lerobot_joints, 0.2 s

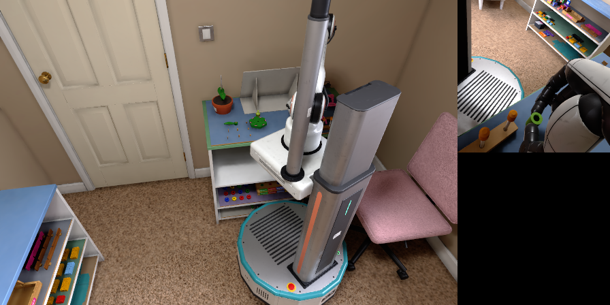R joints 48 49 98 -144 -84 57, 331 -288 796, -23 -3 -97, -10 100 0, 5, tips 25 47 154, 26 83 157, 9 64 89, -14 61 80, -31 59 73. Torso joints 576. Base. Camera -574 730 1766, 64 -37 -67, -53 -85 -4
{"j1.pos": 48.5, "j2.pos": 49.0, "j3.pos": 98.0, "j4.pos": -143.7, "j5.pos": -83.8, "j6.pos": 56.7, "grip.pos": 4, "thumb_x.pos": 24.6, "thumb_y.pos": 47.1, "thumb_z.pos": 154.3, "index_x.pos": 25.6, "index_y.pos": 82.8, "index_z.pos": 156.6, "middle_x.pos": 9.3, "middle_y.pos": 63.8, "middle_z.pos": 88.8, "ring_x.pos": -14.3, "ring_y.pos": 60.6, "ring_z.pos": 79.9, "little_x.pos": -31.1, "little_y.pos": 59.4, "little_z.pos": 72.5, "t1.pos": 576.1, "forward.pos": 0.0, "left.pos": 0.0, "turn_left.pos": 0.0}

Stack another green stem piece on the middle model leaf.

{"j1.pos": 48.2, "j2.pos": 47.3, "j3.pos": 98.9, "j4.pos": -143.7, "j5.pos": -83.8, "j6.pos": 56.6, "grip.pos": 0, "thumb_x.pos": 25.3, "thumb_y.pos": 51.3, "thumb_z.pos": 152.6, "index_x.pos": 26.4, "index_y.pos": 78.4, "index_z.pos": 154.7, "middle_x.pos": 9.3, "middle_y.pos": 63.0, "middle_z.pos": 89.3, "ring_x.pos": -14.8, "ring_y.pos": 60.5, "ring_z.pos": 80.2, "little_x.pos": -30.5, "little_y.pos": 59.3, "little_z.pos": 72.5, "t1.pos": 576.6, "forward.pos": 0.1, "left.pos": 0.0, "turn_left.pos": 0.0}
